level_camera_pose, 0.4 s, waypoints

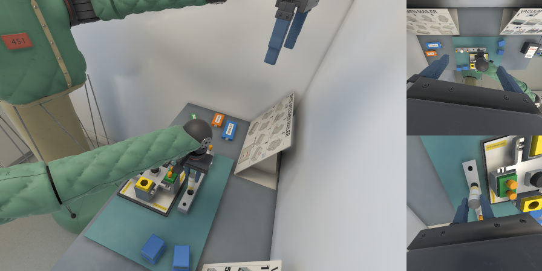R 26 595 418, 1 100 0, -94 0 35, 27. L 173 132 412, 0 100 0, -56 0 -83, 110. Base. Camera 740, 7 68 73, 99 -11 0
R507649354501600500406500535027 L543533353500600500444500417110 B500500500

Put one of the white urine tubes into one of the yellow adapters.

R499629362500600500406500535023
